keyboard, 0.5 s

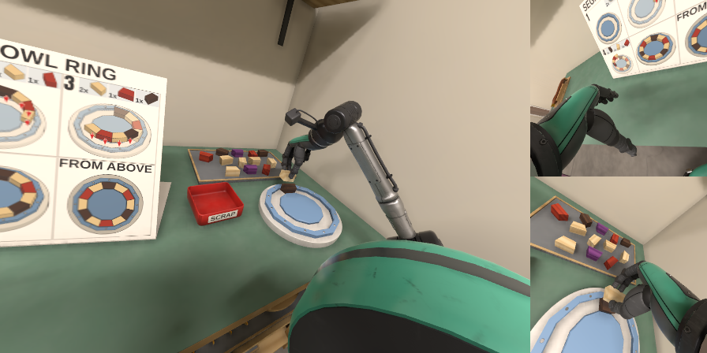R 134 225 480, -1 100 0, -24 0 97, 22, tips 15 26 125, 24 64 125, 6 64 125, -10 43 57, -22 41 52. L -321 190 -25, 0 100 0, 78 0 -63, 96, tips 15 12 123, 21 -106 124, 4 -106 125, -13 -107 122, -28 -104 102. Base. Head -52 18. Camera 314, 12 48 87, 97 -25 0

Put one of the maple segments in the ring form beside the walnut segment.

R> d51 f7 s1 e17 x15 thumb 0 3 -1 index -1 -2 0 middle 0 -1 -1 ring -1 0 1
